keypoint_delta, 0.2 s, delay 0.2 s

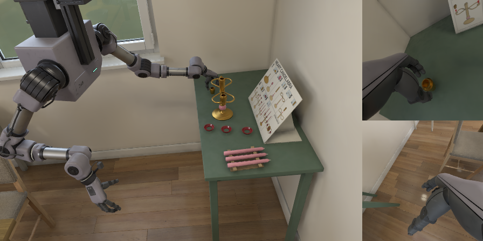R -376 963 737, 48 76 45, 5 48 -87, 96, tips 15 -12 123, 26 105 124, 5 106 125, -16 106 122, -40 102 103. L 105 981 1566, 0 100 0, -85 0 -52, 51, tips 15 -14 124, 23 -80 125, 5 -80 125, -11 -40 66, -27 -38 59. Base. Camera 1033, -6 62 78, 99 10 0

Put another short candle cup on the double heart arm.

R500500500t500500500i500500500r500500500 L500518500501501500501501500t500500500i500500500m500500500r500500500l500500500 B500500500
